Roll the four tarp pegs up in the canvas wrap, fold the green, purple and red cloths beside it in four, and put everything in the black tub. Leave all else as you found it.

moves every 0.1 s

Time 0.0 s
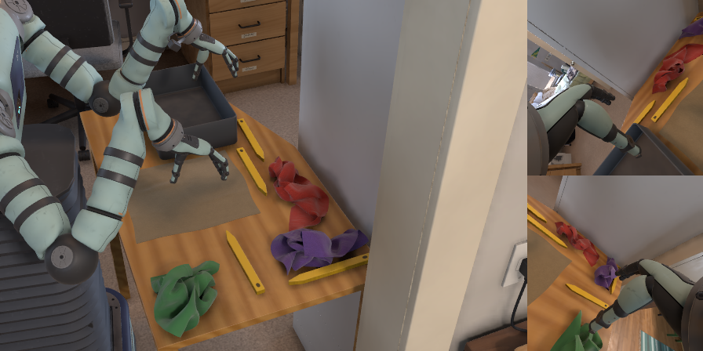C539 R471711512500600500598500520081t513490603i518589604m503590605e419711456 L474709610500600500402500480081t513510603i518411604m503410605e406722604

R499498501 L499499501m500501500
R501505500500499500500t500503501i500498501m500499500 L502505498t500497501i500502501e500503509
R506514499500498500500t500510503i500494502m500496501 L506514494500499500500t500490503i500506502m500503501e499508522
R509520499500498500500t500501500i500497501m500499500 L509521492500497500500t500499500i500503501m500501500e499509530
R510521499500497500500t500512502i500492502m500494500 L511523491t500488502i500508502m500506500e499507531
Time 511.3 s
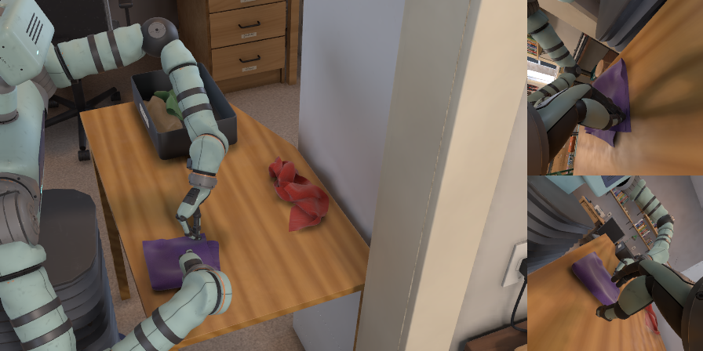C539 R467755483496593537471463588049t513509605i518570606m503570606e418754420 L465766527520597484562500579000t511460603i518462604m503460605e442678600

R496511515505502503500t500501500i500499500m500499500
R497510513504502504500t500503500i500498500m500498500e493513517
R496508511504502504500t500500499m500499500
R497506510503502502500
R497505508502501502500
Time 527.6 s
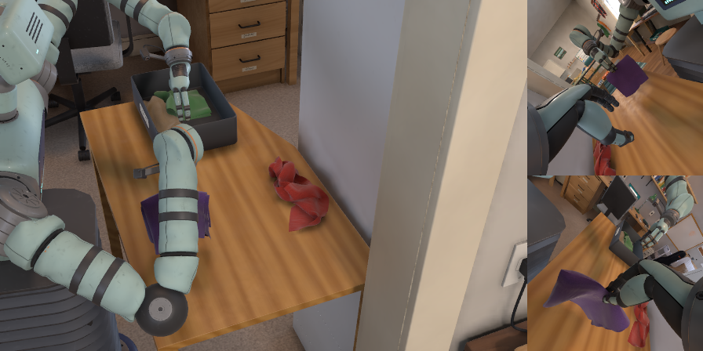C539 R459724518501600500488500599000t513530606i518542605m504543606e459724438 L455719583505598480477521595050t512492604i518430605m503430605e387658644

hold
hold
hold
hold
hold
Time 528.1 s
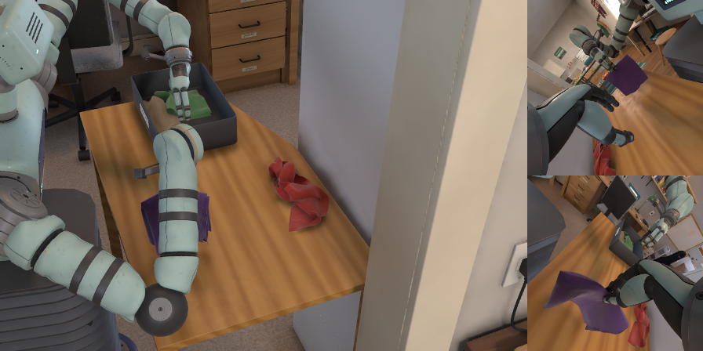C539 R459724518501600500488500599000t513530606i518542605m504543606e459724438 L455719583505598480477521595050t512492604i518430605m503430605e387658644

hold
hold
hold
hold
hold
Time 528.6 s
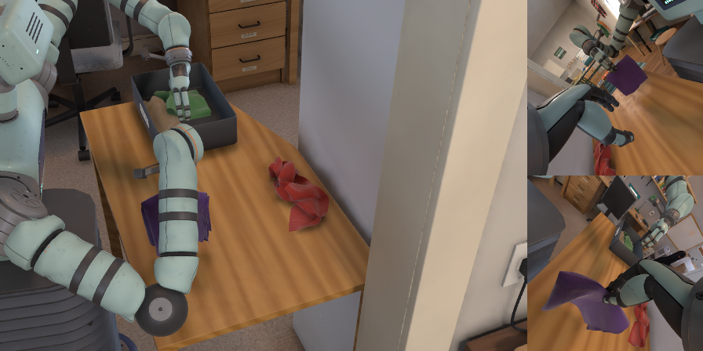C539 R459724518501600500488500599000t513530606i518542605m504543606e459724438 L455719583505598480477521595050t512492604i518430605m503430605e387658644

hold
hold
hold
hold
B500503500
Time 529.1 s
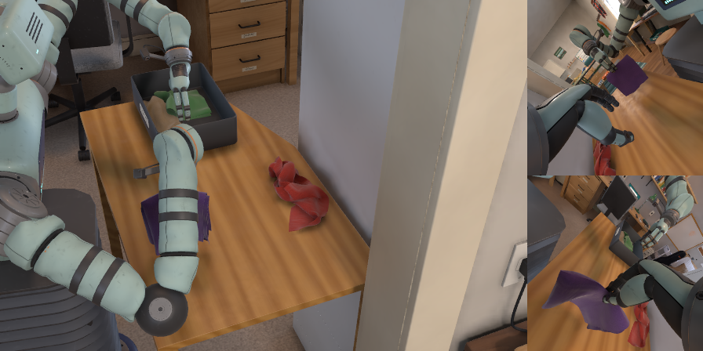C539 R459724518501600500488500599000t513530606i518542605m504543606e459724438 L455719583505598480477521595050t512492604i518430605m503430605e387658644

B499513500
B497527500
R497498505499500500500 B496540500
B496550500
B495557500
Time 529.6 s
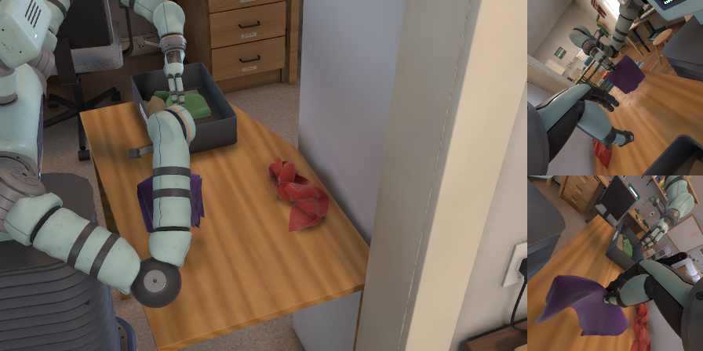C539 R453724537501600500488500599000t513530606i518542605m504543606e454724454 L449719602505598480477521595050t512492604i518430605m503430605e382659660

L499499500 B495560500
B495558500
B495553500
B496545500
B497534500
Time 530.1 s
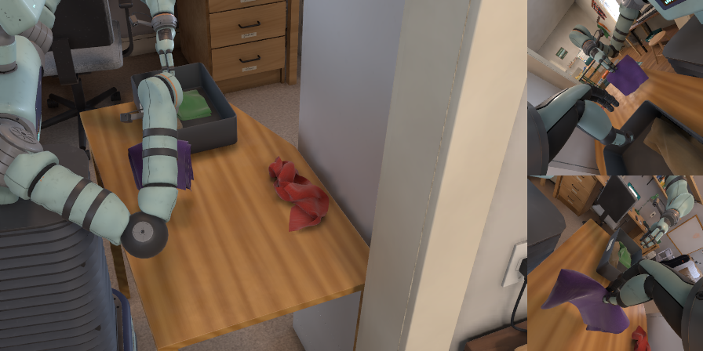C539 R445724565501600499488501599000t513530606i518542605m504543606e446724482 L441719630505598479477521595050t512492604i518430605m503430605e374658688

B498520500
B499507500
hold
hold
hold
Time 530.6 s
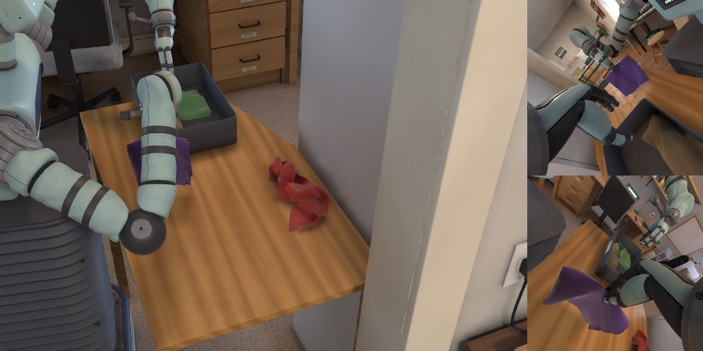C539 R445724566500600500488500599000t513530606i518542605m504543606e444724487 L440719631505598480477520595050t512492604i518430605m503430605e373658693

hold
hold
hold
hold
hold
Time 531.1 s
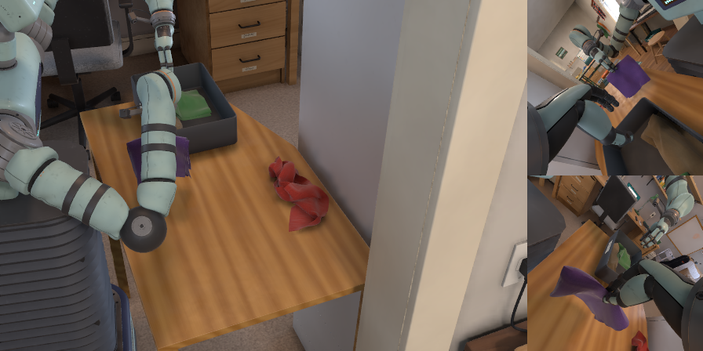C539 R445724567500600500488501599000t513530606i518542605m504543606e444724487 L440719632505598480477521595050t512492604i518430605m503430605e373658693

hold
hold
hold
hold
hold
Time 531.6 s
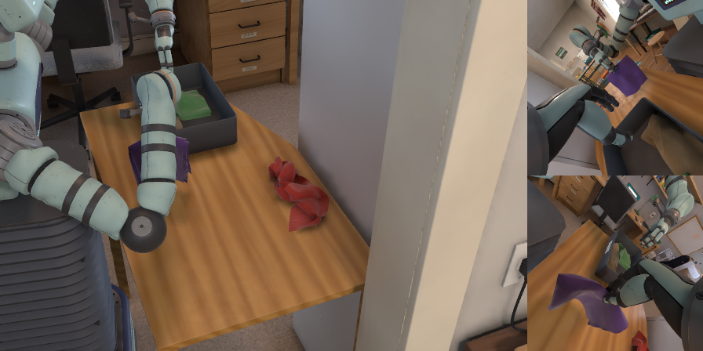C539 R445724567500600500488501599000t513530606i518542605m504543606e444724487 L440719632505598480477521595050t512492604i518430605m503430605e373658693

hold
hold
hold
hold
hold
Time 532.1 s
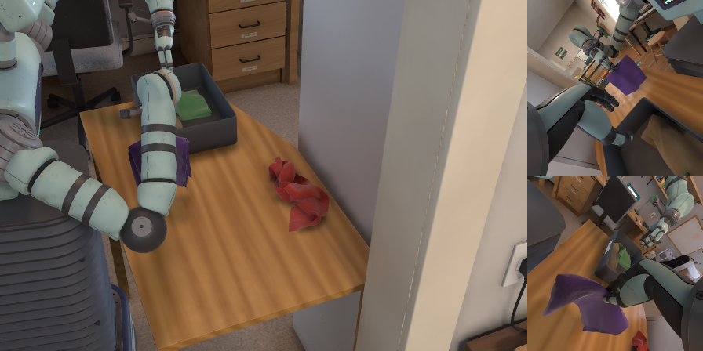C539 R445724567500600500488501599000t513530606i518542605m504543606e444724487 L440719632505598480477521595050t512492604i518430605m503430605e373658693

hold
hold
hold
hold
hold
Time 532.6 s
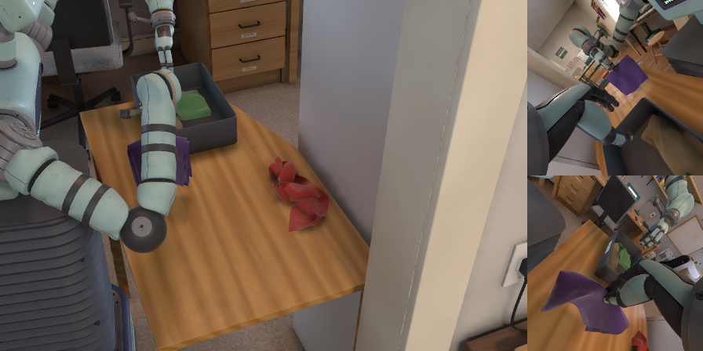C539 R445724567500600500488501599000t513530606i518542605m504543606e444724487 L440719632505598480477521595050t512492604i518430605m503430605e373658693

hold
hold
hold
hold
hold
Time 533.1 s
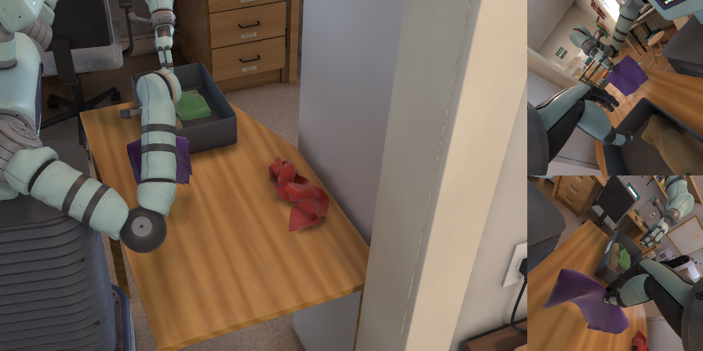C539 R445724567500600500488501599000t513530606i518542605m504543606e444724487 L440719632505598480477521595050t512492604i518430605m503430605e373658693

hold
hold
hold
hold
hold
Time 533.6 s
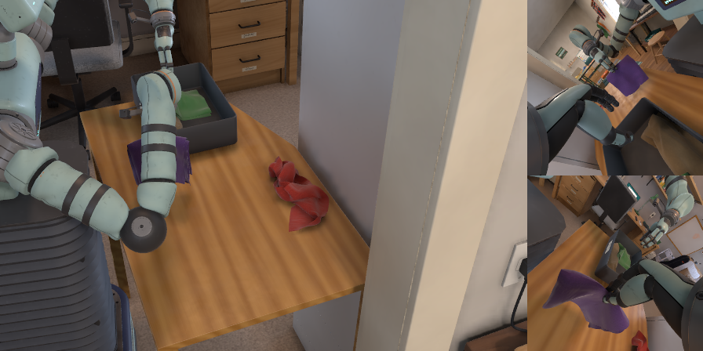C539 R445724567500600500488501599000t513530606i518542605m504543606e444724487 L440719632505598480477521595050t512492604i518430605m503430605e373658693

hold
hold
hold
hold
L499498499
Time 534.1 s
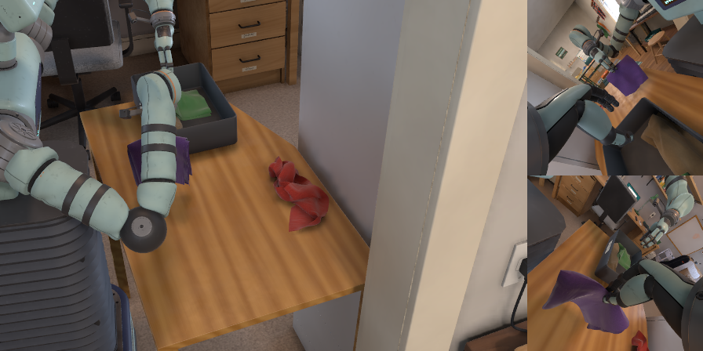C539 R445724567500600500488501599000t513530606i518542605m504543606e444724487 L440719632505598480477521595050t512492604i518430605m503430605e373658693

L502497497499500498500
L506494494496499496500
L511490490493499494500
L516487488491498491500
L521483486489496488500
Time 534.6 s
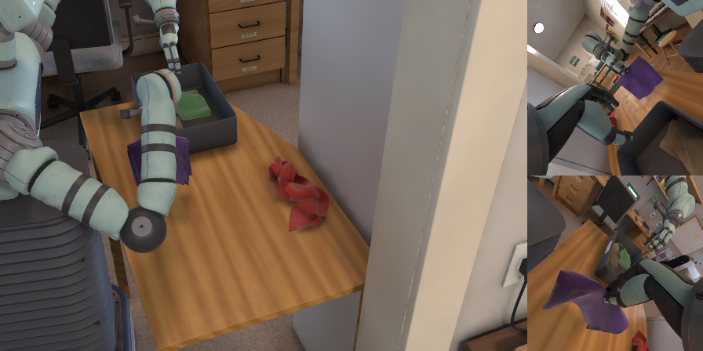C539 R445724567500600500488501599000t513530606i518542605m504543606e444724487 L447715627517594469478534591050t512492604i518430605m503430605e374660694

L525479486487494486500e507516505
L529475489486491485500
L533472494485488484500
L535470500485485483500
L536471509485481484500
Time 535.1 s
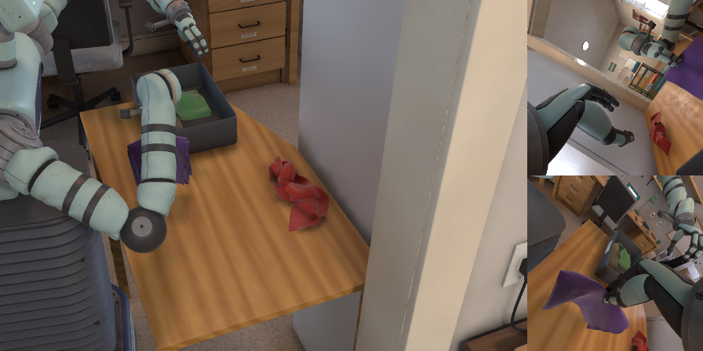C539 R445724567500600500488500599000t513530606i518542605m504543606e444724487 L466700624549574454474563573050t512492604i518430605m503430605e377668696

L536473520487477487500
L534477532489474491500
L530483542491473495500
L523491550493472499500
Re500501501 L515500556495473504500e490530507
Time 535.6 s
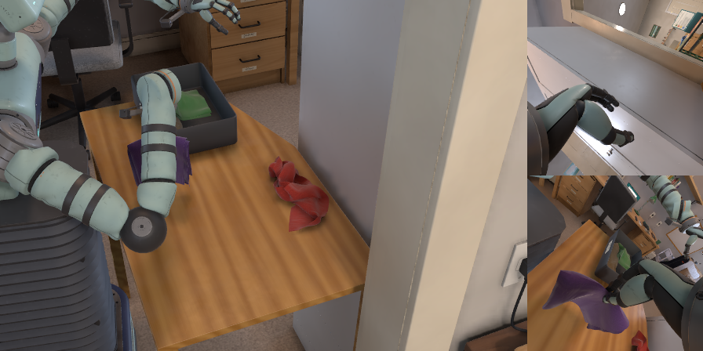C539 R445724567500600500488500599000t513530606i518542605m504543606e444724487 L482692642573562471455576547050t512492604i518430605m503430605e375681700

L505509558497475509500e486531507
L494516556499479514500e484528506
L484520552499484517500e481524505
L475521545500490518500e479521504
L468520538500495518500e478518503
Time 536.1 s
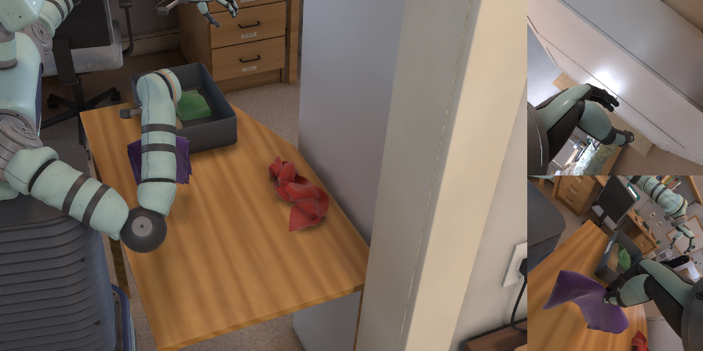C539 R445724567500600500488500599000t513530606i518542605m504543606e444724487 L476703674558581492422558524050t512492604i518430605m503430605e364693703

L462516531500500518500e478515502
L459512524500504516500e478512501
L458507517500508513500e478508500
L458501511500510510500e477504500
L460497508501511508500e481503500
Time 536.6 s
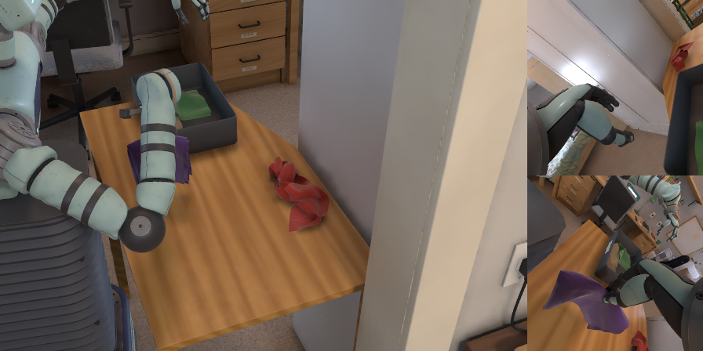C539 R444724567500600500488500599000t513530606i518542605m504543606e444724487 L453708685536592487414538533050t512492604i518430605m503430605e350699704

L464495505501512506500e483501499
L469491502500512504500e486497499
L472491500500510502500e488494499
L478493500501509501500e489497499
L484492500501507500500e493496499
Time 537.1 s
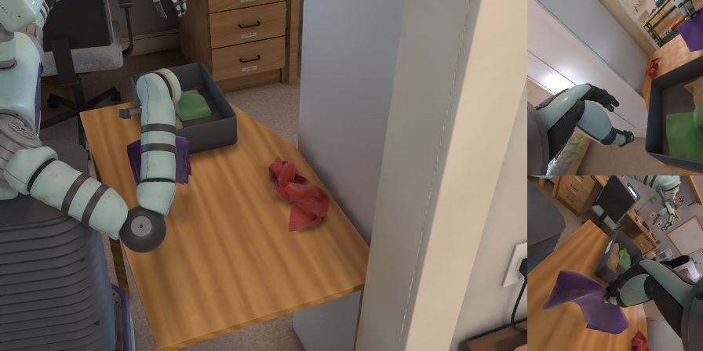C539 R444724567501600500488501599000t513530606i518542605m504543606e444724487 L439705686529594482420535550050t512492604i518430605m503430605e342699703

L490495499500504500500e498496500
hold
hold
L499497499
hold
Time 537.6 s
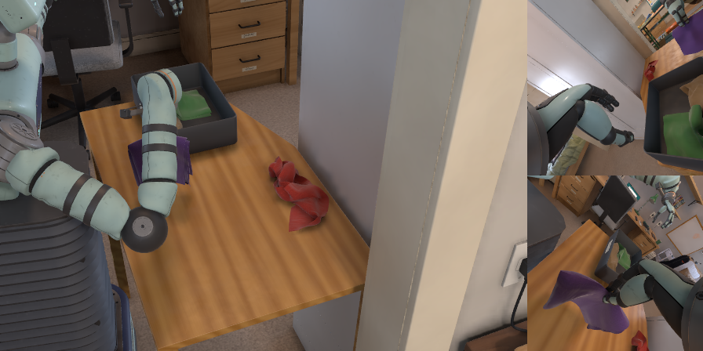C539 R445724567500600499488501599000t513530606i518542605m504543606e445724487 L437704686529594481422535551050t512492604i518430605m503430605e341698703

hold
hold
hold
hold
hold
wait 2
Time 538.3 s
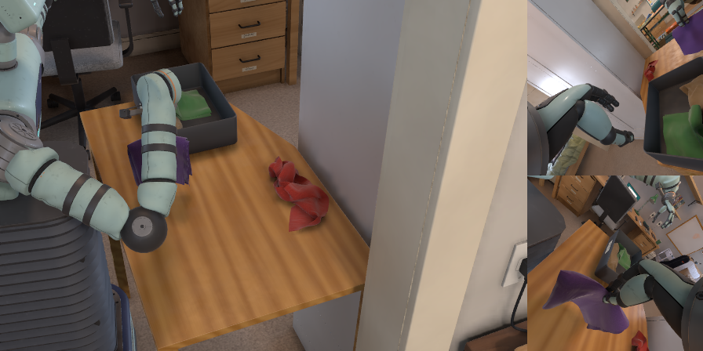C539 R445724567500600500488501599000t513530606i518542605m504543606e444724487 L437704686529594481422535551050t512492604i518430605m503430605e341699703

R502490500500504500500
R506481502500508500500
R508479505500510500500
R508480506501510500500
R507482507501510500500
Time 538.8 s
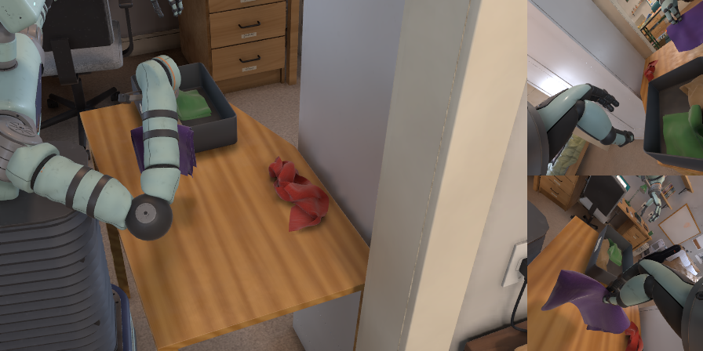C539 R448716570500600500501500600000t513530606i518542605m504543606e448716488 L437704686529594481421535551050t512492604i518430605m503430605e341699703

R507483508501510500500
R508485509500510500500e505488511
R508487510500510500500
R508489513501512500500
R509490516501513499500
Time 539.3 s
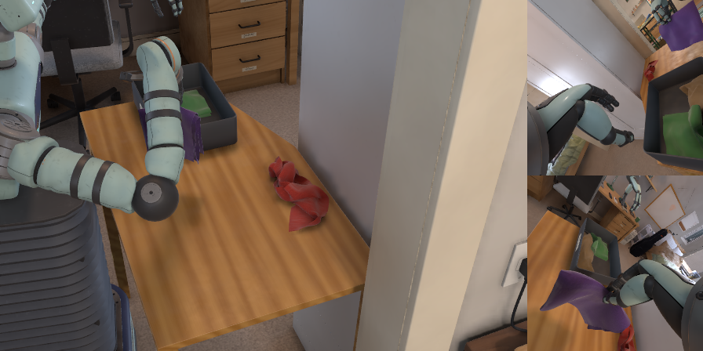C539 R453709576500600500522500598000t512530606i518541605m504543606e451708493 L437704686529594481421535551050t512492604i518430605m503430605e340698703

R509490519500513499500
R509491522500514500500
R509492525501514500500
R508492527501514499500e505488528
R507493529500514499500e504488531
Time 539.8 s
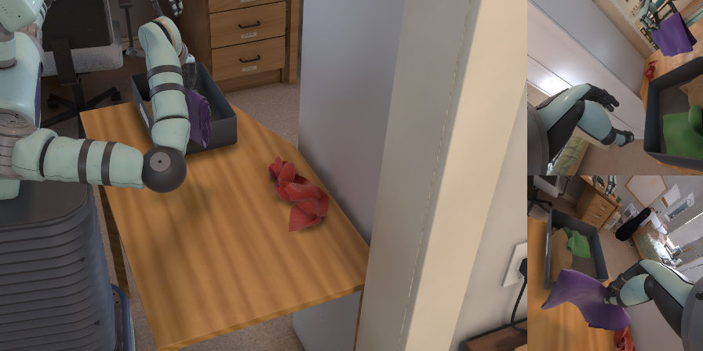C539 R458705589500600500546500589000t512530606i518541605m504543606e454699505 L437704686529594481421535551050t512492604i518430605m503430605e340698703

R507494529500513499500
R507495528501513499500
R505497527501514500500
R504498527501513500500
R503498527500511499500
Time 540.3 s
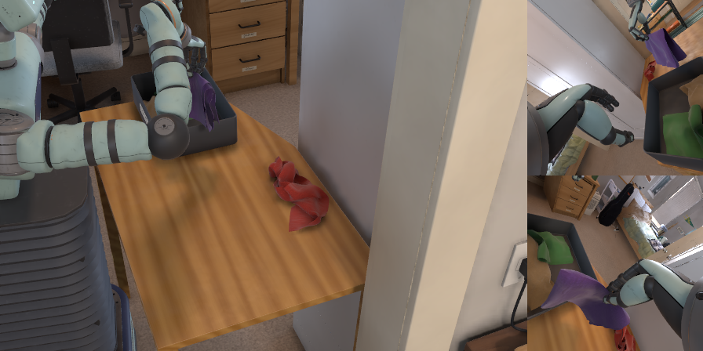C539 R462703605500600500567500574000t512530606i518541605m504543606e455691521 L437704686529594481421534551050t512492604i518430605m503430605e340698703

R502499528500510499500e495494532
R502500529501510500500
R502500529501510500500
R501499528501510499500
R500499527501510499500
